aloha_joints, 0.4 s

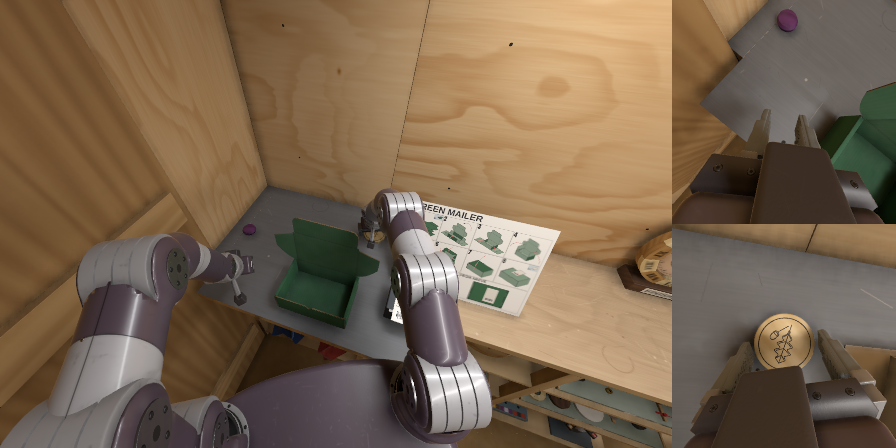R joints 6 68 10 63 -36 19 38, 644 -295 930, 36 -23 -90, -23 -96 15, 92. L joints 0 0 70 83 -1 -7 1, 501 188 1036, 56 0 -83, 0 -100 0, 36. Torso joints 846. Base. Camera 21 -15 1720, 65 -13 -75, -19 -98 0
[-0.001, 0.000, 1.228, 1.447, -0.020, -0.124, 0.022, 0.38, 0.110, 1.192, 0.178, 1.104, -0.627, 0.323, 0.658, 0.98, 0.846, 0.000, 0.000, 0.000]

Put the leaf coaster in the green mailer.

[-0.001, 0.001, 1.227, 1.446, -0.021, -0.124, 0.023, 0.38, 0.172, 1.238, 0.093, 1.171, -0.215, 0.231, 0.258, 0.98, 0.846, 0.000, 0.000, 0.000]
